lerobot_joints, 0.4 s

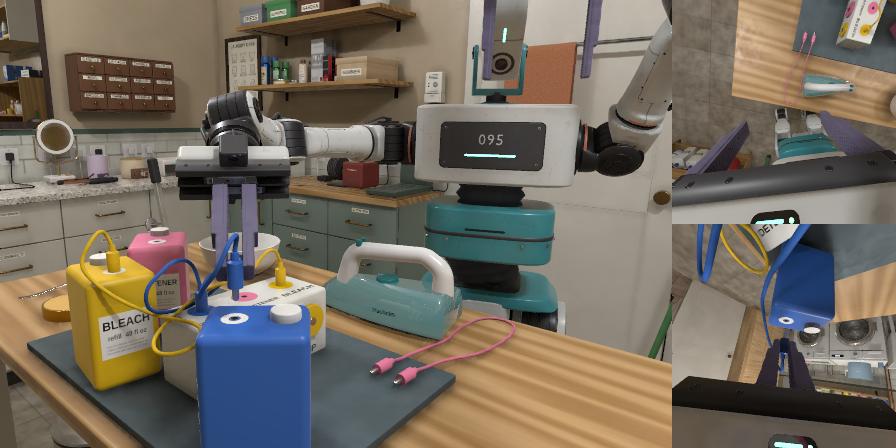R joints 91 29 -78 48 97 -46 -18, 800 -195 1079, 71 42 -57, -52 86 0, 15. L joints 144 15 -95 68 138 -116 63, 366 72 1297, 0 0 -100, 0 -100 0, 128. Torso joints 344. Base. Camera 1211 70 1224, -91 -35 -21, -36 93 1
{"right_j1.pos": 91.0, "right_j2.pos": 29.3, "right_j3.pos": -77.8, "right_j4.pos": 47.8, "right_j5.pos": 97.1, "right_j6.pos": -46.2, "right_j7.pos": -18.4, "right_grip.pos": 11, "left_j1.pos": 143.6, "left_j2.pos": 14.8, "left_j3.pos": -94.7, "left_j4.pos": 68.2, "left_j5.pos": 137.6, "left_j6.pos": -115.5, "left_j7.pos": 62.7, "left_grip.pos": 100, "t1.pos": 344.2, "forward.pos": 0.0, "left.pos": 0.0, "turn_left.pos": 0.0}

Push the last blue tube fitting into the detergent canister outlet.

{"right_j1.pos": 91.3, "right_j2.pos": 30.6, "right_j3.pos": -82.0, "right_j4.pos": 49.1, "right_j5.pos": 100.4, "right_j6.pos": -43.5, "right_j7.pos": -18.8, "right_grip.pos": 0, "left_j1.pos": 144.0, "left_j2.pos": 14.9, "left_j3.pos": -95.6, "left_j4.pos": 68.7, "left_j5.pos": 138.2, "left_j6.pos": -115.0, "left_j7.pos": 62.5, "left_grip.pos": 100, "t1.pos": 345.5, "forward.pos": -0.2, "left.pos": 0.0, "turn_left.pos": 0.0}
